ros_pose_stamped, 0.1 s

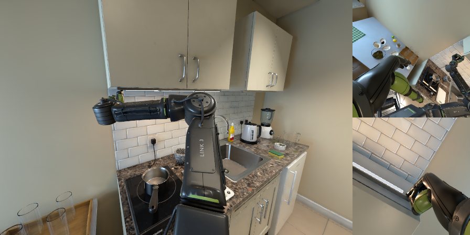R 443 -592 1478, 29 -63 72, 46 -57 -68, 0, tips 21 44 80, 17 49 125, 6 44 74, -10 40 66, -22 38 60. L 324 58 1534, -25 -83 -49, -92 5 38, 96, tips 15 12 123, 21 -106 124, 4 -106 125, -13 -107 122, -28 -104 102. Camera 45 -92 1472, 23 -95 -20, -97 -24 0
right_pose: {position: {x: 0.4426, y: -0.5918, z: 1.4781}, orientation: {x: -0.045, y: 0.369, z: -0.885, w: 0.281}}
right_gripper: {position: 0.0000}
right_thumb: {thumb_x: 0.0212, thumb_y: 0.0443, thumb_z: 0.0801}
right_index: {index_x: 0.0173, index_y: 0.0494, index_z: 0.1251}
right_middle: {middle_x: 0.0060, middle_y: 0.0437, middle_z: 0.0744}
right_ring: {ring_x: -0.0100, ring_y: 0.0405, ring_z: 0.0665}
right_little: {little_x: -0.0221, little_y: 0.0384, little_z: 0.0595}
left_pose: {position: {x: 0.3242, y: 0.0578, z: 1.5344}, orientation: {x: 0.658, y: -0.560, z: 0.202, w: 0.461}}
left_gripper: {position: 0.0960}
left_thumb: {thumb_x: 0.0150, thumb_y: 0.0119, thumb_z: 0.1231}
left_index: {index_x: 0.0211, index_y: -0.1056, index_z: 0.1242}
left_middle: {middle_x: 0.0040, middle_y: -0.1062, middle_z: 0.1253}
left_ring: {ring_x: -0.0126, ring_y: -0.1069, ring_z: 0.1215}
left_little: {little_x: -0.0282, little_y: -0.1044, little_z: 0.1022}

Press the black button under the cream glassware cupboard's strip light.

right_pose: {position: {x: 0.4380, y: -0.5878, z: 1.4582}, orientation: {x: -0.045, y: 0.368, z: -0.885, w: 0.281}}
right_thumb: {thumb_x: 0.0215, thumb_y: 0.0449, thumb_z: 0.0803}
right_index: {index_x: 0.0172, index_y: 0.0480, index_z: 0.1245}
right_middle: {middle_x: 0.0063, middle_y: 0.0436, middle_z: 0.0743}
right_ring: {ring_x: -0.0099, ring_y: 0.0400, ring_z: 0.0667}
right_little: {little_x: -0.0221, little_y: 0.0384, little_z: 0.0594}
left_pose: {position: {x: 0.3236, y: 0.0583, z: 1.5345}, orientation: {x: 0.658, y: -0.561, z: 0.203, w: 0.460}}
